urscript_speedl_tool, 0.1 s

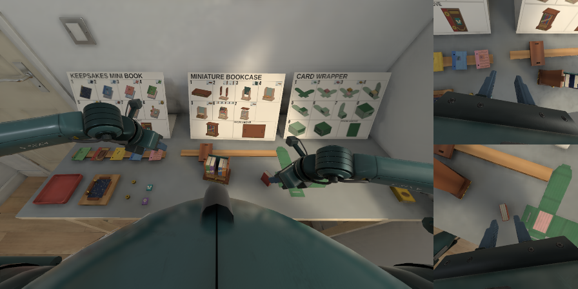R 209 458 240, -21 92 32, 84 0 54, 34. L -205 382 318, 13 89 43, 96 0 -29, 40. Base. Head 0 50. Camera 541, 0 76 65, 100 0 0

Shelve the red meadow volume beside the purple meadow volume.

speedl(in_tool([-0.022, 0.000, 0.056, -0.03, -0.05, -0.11]), a=5) # right
rq_move(175) # right
speedl(in_tool([0.000, 0.000, 0.000, 0.00, 0.00, 0.00]), a=5) # left
rq_move(162) # left
set_base([0.000, 0.000, 0.00])
set_head([0.00, 0.00])
